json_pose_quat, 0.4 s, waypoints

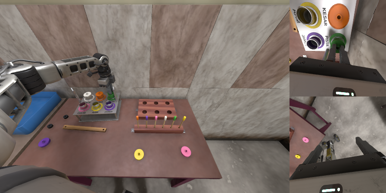R 270 -400 1053, 0 0 -100, -34 -94 0, 110. L 528 377 934, 0 0 -100, 99 14 0, 13. Base. Camera 119 23 1342, 70 21 -68, 28 -96 0
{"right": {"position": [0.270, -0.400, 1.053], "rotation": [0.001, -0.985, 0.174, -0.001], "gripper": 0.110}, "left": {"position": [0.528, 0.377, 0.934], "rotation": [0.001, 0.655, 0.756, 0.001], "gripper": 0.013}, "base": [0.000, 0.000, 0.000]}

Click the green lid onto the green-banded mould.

{"left": {"position": [0.529, 0.377, 0.931], "rotation": [0.002, 0.655, 0.756, 0.001], "gripper": 0.006}}
